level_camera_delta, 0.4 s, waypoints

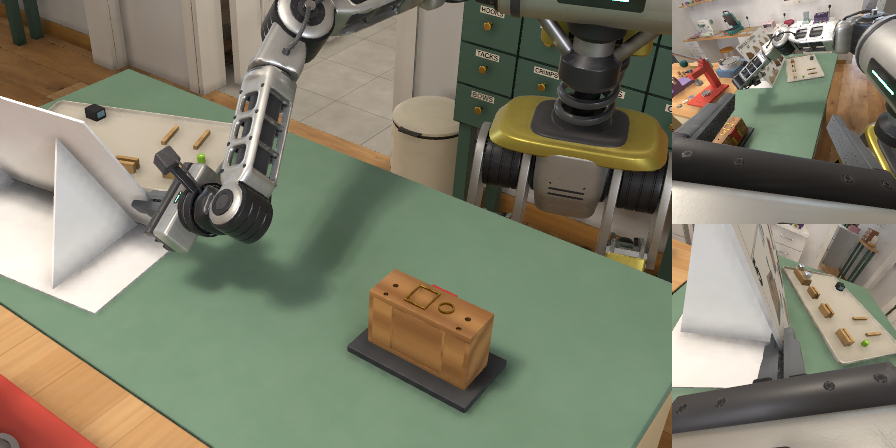R -263 649 983, -72 33 61, 42 -50 76, 3. L 420 371 970, -94 26 23, 32 38 87, 110. Base. Camera 734, 0 57 82, 100 0 0

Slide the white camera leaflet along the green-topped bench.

R564500466500504500497 L500500500 B500500500
